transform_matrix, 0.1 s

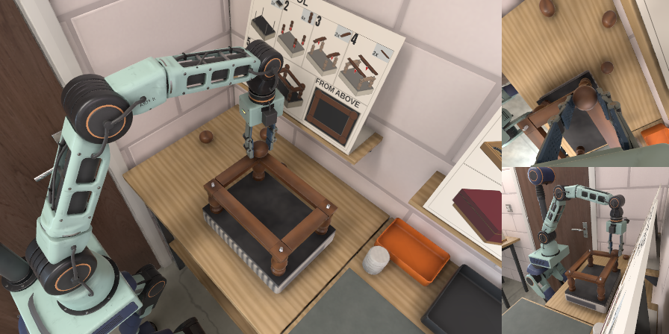R 574 -37 213, 0 1 -100, 97 -25 -1, 50. Base. Camera 130 -486 924, 42 46 -79, 73 -68 -1
matrix: 0.252 0.968 -0.004 0.574 0.968 -0.252 0.009 -0.037 0.008 -0.006 -1.000 0.213; gripper: 0.050
base: 0.000 0.000 0.000

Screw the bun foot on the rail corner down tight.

matrix: 0.429 0.903 -0.008 0.575 0.903 -0.429 0.016 -0.033 0.011 -0.014 -1.000 0.214; gripper: 0.041
